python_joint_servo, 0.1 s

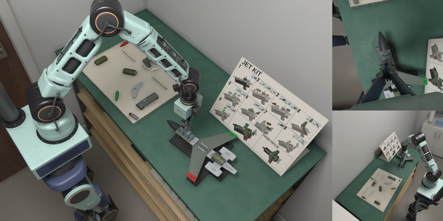R joints 13 38 -21 106 20 40 37, 451 -234 116, 0 0 -100, 99 15 0, 0. Torso joints 455. Base. Camera -74 -754 1203, 38 47 -80, 78 -62 0
arm.servo_j([0.226, 0.659, -0.359, 1.851, 0.341, 0.691, 0.644])
arm.gripper.move(0.000)
torso.move(0.455)
base.move(0.000, 0.000, 0.000)

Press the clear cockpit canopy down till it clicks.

arm.servo_j([0.227, 0.664, -0.358, 1.850, 0.342, 0.687, 0.643])
